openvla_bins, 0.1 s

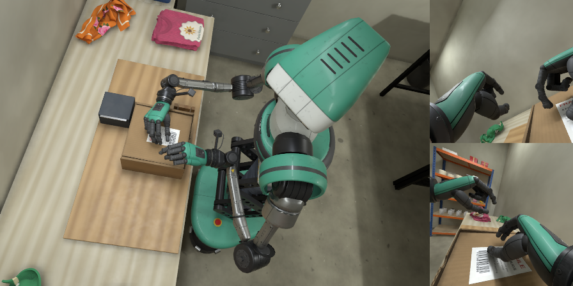R -200 -12 1211, -2 94 34, -38 30 -87, 26, tips 29 21 125, 23 63 125, 6 63 126, -10 40 66, -22 39 60. L -168 40 1111, -95 20 22, 29 41 86, 13, tips 15 -27 124, 15 -67 125, 6 -44 74, -10 -40 66, -22 -39 60. Base. Camera 1242, 19 -43 -88

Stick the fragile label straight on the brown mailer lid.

118 123 128 128 128 128 84 127 130 128 128 128 128 128 128 128 128 128 128 128 128 128 128 128 128 128 128 128 35 128 128 128 128 128 128 128 128 128 128 128 128 128 128 128 128 128 128
